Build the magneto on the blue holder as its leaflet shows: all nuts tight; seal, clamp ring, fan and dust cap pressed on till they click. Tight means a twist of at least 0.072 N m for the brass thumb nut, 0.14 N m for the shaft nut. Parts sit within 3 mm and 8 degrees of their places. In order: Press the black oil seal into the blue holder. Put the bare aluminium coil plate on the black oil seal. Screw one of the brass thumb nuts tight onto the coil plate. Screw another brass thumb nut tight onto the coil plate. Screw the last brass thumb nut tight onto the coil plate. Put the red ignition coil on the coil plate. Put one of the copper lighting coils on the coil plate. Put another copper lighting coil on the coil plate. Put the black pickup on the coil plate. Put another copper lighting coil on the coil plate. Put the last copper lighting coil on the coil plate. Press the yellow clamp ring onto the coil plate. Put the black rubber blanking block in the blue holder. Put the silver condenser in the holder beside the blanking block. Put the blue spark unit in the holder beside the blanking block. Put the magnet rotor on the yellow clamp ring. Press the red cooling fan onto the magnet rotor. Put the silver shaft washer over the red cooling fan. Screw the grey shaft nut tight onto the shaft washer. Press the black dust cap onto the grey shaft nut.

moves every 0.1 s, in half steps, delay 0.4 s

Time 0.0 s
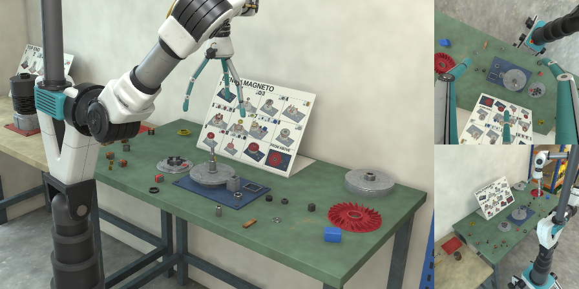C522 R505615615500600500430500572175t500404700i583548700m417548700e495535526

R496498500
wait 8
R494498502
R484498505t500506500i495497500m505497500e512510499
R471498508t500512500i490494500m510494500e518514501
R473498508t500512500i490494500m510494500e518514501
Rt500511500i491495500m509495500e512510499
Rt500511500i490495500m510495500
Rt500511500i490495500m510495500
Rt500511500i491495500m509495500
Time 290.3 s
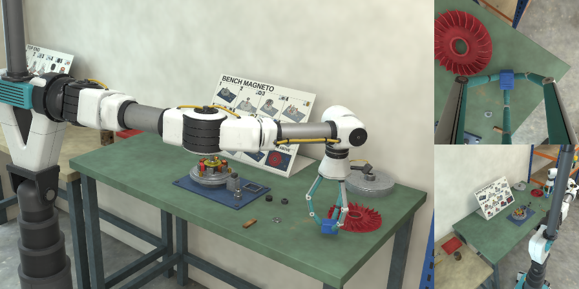C522 R579680570500600500435500424035t500477699i521513699m480512699e493604536

R400476628502534502500
R402480628500532502500
R400484628500530502500
R402488628502530502500i484487494m515491495
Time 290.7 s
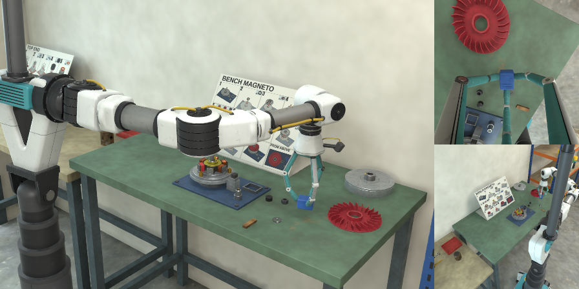C522 R563674591501600500423501436035t500477699i521513699m480512699e492604535

R404504624502526502500
R413520613502524500500
R437548580500516500500
R461566546500510500500
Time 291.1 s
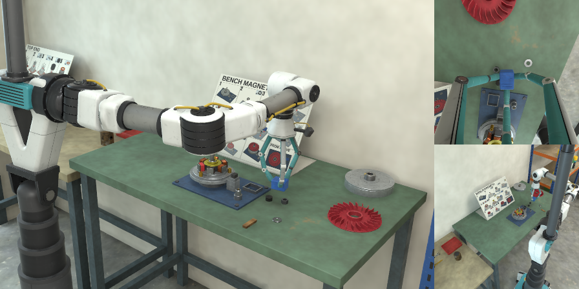C522 R549671611501600500414500450035t500477699i521513699m480512699e495604539

R483556517
hold
hold
hold
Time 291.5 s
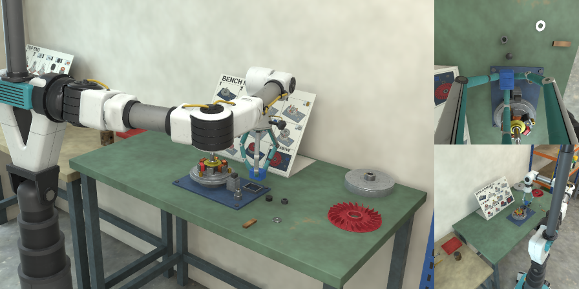C522 R534676631501600500407501463035t500476699i521512699m480512699e500607549

hold
R496498498502504500500
R494500498500508500500
R494502498
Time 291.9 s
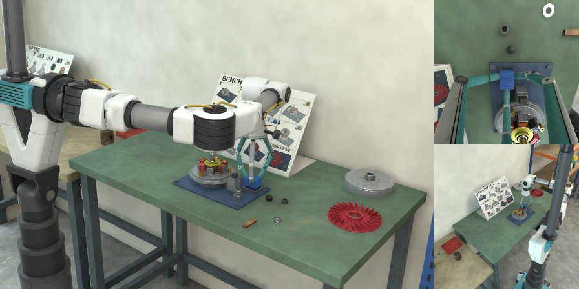C522 R533682632500600500407500464035t500476699i521512699m480512699e500607549

R496504500500504500500
R498506500
R498508500
hold
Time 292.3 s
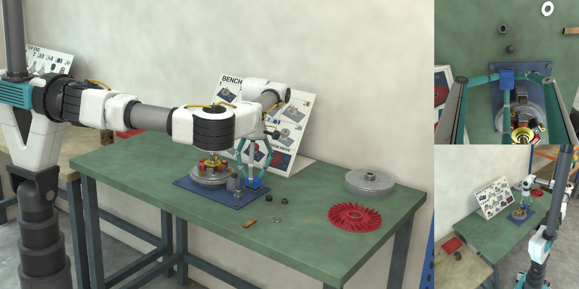C522 R532682632500600500406500467035t500476699i521512699m480512699e500607549

hold
R496498500
hold
hold
